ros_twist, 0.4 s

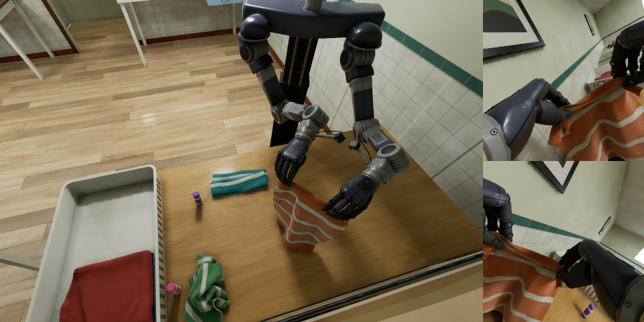R 619 -8 1128, 57 -12 -82, 70 -45 55, 3, tips 15 38 124, 22 57 126, 4 56 127, -12 50 122, -27 51 110. L 696 114 1129, 34 -47 -81, -70 45 -56, 1, tips 16 -37 125, 23 -53 127, 4 -53 126, -12 -47 121, -28 -49 109. Base. Camera 1006 -88 1733, -58 -12 -80, -18 98 -1

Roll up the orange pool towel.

right_twist: {linear: {x: 0.001, y: 0.000, z: 0.091}, angular: {x: 0.00, y: 0.00, z: 0.00}}
right_gripper: {position: 0.000}
right_thumb: {thumb_x: 0.000, thumb_y: 0.000, thumb_z: 0.000}
right_index: {index_x: 0.000, index_y: 0.000, index_z: 0.000}
right_middle: {middle_x: 0.000, middle_y: 0.000, middle_z: 0.000}
right_ring: {ring_x: 0.000, ring_y: 0.000, ring_z: 0.000}
right_little: {little_x: 0.000, little_y: 0.000, little_z: 0.000}
left_twist: {linear: {x: 0.000, y: -0.002, z: 0.089}, angular: {x: 0.00, y: 0.00, z: 0.00}}
left_gripper: {position: 0.000}
left_thumb: {thumb_x: 0.000, thumb_y: 0.000, thumb_z: 0.000}
left_index: {index_x: 0.000, index_y: 0.000, index_z: 0.000}
left_middle: {middle_x: 0.000, middle_y: 0.000, middle_z: 0.000}
left_ring: {ring_x: 0.000, ring_y: 0.000, ring_z: 0.000}
left_little: {little_x: 0.000, little_y: 0.000, little_z: 0.000}
cmd_vel: {linear: {x: 0.000, y: 0.000}, angular: {z: 0.000}}
